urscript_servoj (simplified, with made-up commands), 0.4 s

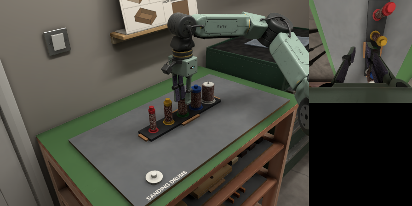R joints 40 113 -72 109 -62 99 -15, 621 148 146, 0 0 -100, 100 0 0, 28. Torso joints 610. Base. Camera 44 733 579, 69 -54 -48, -65 -76 -7
servoj([0.6972, 1.9757, -1.2482, 1.8966, -1.0804, 1.7249, -0.2648])
rq_move(196)
set_torso([0.610])
set_base([0.000, 0.000, 0.0000])

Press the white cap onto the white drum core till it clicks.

servoj([0.4588, 1.9445, -1.2868, 1.9233, -1.1191, 1.6883, -0.0231])
set_torso([0.612])
